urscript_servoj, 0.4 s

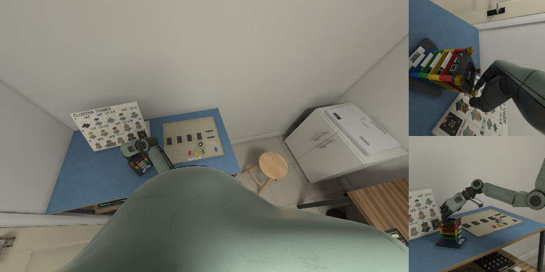R joints -25 9 92 38 -58 -106, 590 355 155, 69 22 -69, -31 95 0, 11, tips 19 35 149, 21 77 150, 8 53 89, -13 48 80. Torso joints 826. Base. Camera 97 -13 941, 52 -11 -85, -20 -98 0
servoj([-0.4425, 0.1658, 1.6114, 0.6595, -1.0201, -1.8487])
rq_move(231)
set_thumb([0.019, 0.035, 0.149])
set_index([0.021, 0.077, 0.150])
set_middle([0.008, 0.053, 0.089])
set_ring([-0.013, 0.048, 0.080])
set_torso([0.826])
set_base([0.000, 0.000, 0.0000])

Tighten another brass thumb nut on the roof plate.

servoj([-0.4433, 0.1660, 1.6117, 0.6574, -1.0199, -1.8460])
rq_move(255)
set_thumb([0.020, 0.046, 0.147])
set_index([0.022, 0.067, 0.149])
set_ring([-0.013, 0.048, 0.079])
